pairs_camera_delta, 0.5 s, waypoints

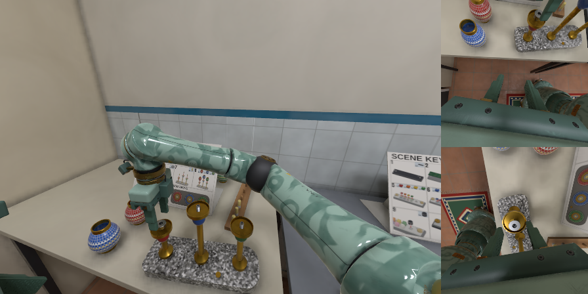R -166 188 398, 1 94 35, 12 -35 93, 48. L -289 235 234, 23 66 72, 89 15 -42, 45. Base. Head -36 20. Camera 481, 0 -94 -34

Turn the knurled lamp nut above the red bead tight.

R: position x=+0 y=+19 z=+6 rotation rx=+0.1 ry=+0.3 rz=+0.7 | L: position x=+0 y=+0 z=+0 rotation rx=+0.0 ry=+0.4 rz=+0.4 | base forward=+0 left=+0 turn_left=+0.1 | head pan=+0.1 tilt=+0.0
